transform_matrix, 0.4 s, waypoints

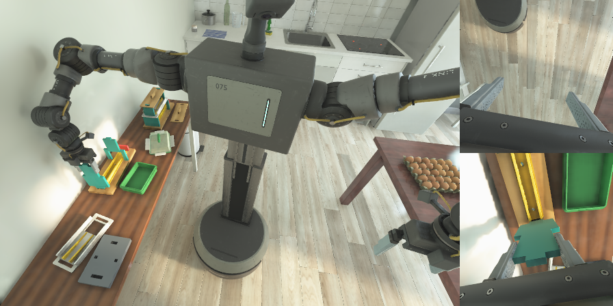R 277 -622 170, 0 0 -100, -23 97 0, 63. L 377 479 433, 0 0 -100, 0 100 0, 110. Base. Camera 668 116 936, -67 -18 -72, -31 95 5
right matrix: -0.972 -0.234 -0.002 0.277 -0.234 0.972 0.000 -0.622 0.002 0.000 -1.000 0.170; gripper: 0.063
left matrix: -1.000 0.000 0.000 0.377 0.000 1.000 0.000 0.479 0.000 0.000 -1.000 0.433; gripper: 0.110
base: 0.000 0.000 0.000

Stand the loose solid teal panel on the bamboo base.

right matrix: -0.972 -0.233 -0.001 0.277 -0.233 0.972 -0.001 -0.622 0.001 -0.001 -1.000 0.166; gripper: 0.053
left matrix: -1.000 0.001 0.000 0.377 0.001 1.000 -0.001 0.480 0.000 -0.001 -1.000 0.432
base: 0.000 0.000 -0.001
